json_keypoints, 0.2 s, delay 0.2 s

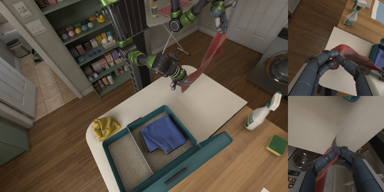R 523 -112 258, -15 36 -92, -87 -49 -5, 0, tips 0 -7 145, 12 0 146, -12 3 147. L 507 219 424, 49 0 -87, 24 -96 14, 0, tips 0 5 145, 12 -3 146, -12 -3 146. Base. Camera 872 -543 895, -53 27 -81, 60 79 -13
{"right": {"points": [541.0, -155.2, 368.8, 532.2, -107.2, 258.7, 514.7, -116.9, 257.7], "thumb": [0.0, -7.4, 144.8], "index": [11.5, -0.4, 145.7], "middle": [-11.5, 2.7, 146.9]}, "left": {"points": [447.8, 219.6, 528.4, 509.1, 209.5, 425.2, 504.4, 228.7, 422.4], "thumb": [0.0, 5.4, 144.5], "index": [11.5, -3.3, 145.9], "middle": [-11.5, -2.8, 146.4]}, "base": [0.0, 0.0, 0.000]}

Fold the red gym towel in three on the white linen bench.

{"right": {"points": [502.0, -158.0, 407.5, 504.0, -125.8, 291.5, 486.8, -136.0, 290.1], "thumb": [0.0, 24.4, 123.8], "index": [11.5, -24.9, 130.2], "middle": [-11.5, -24.2, 130.3]}, "left": {"points": [416.1, 233.1, 490.5, 477.0, 223.1, 387.0, 474.3, 243.1, 385.5], "thumb": [0.0, -25.6, 122.9], "index": [11.5, 21.0, 130.8], "middle": [-11.5, 22.8, 130.7]}, "base": [0.0, 0.2, 0.000]}
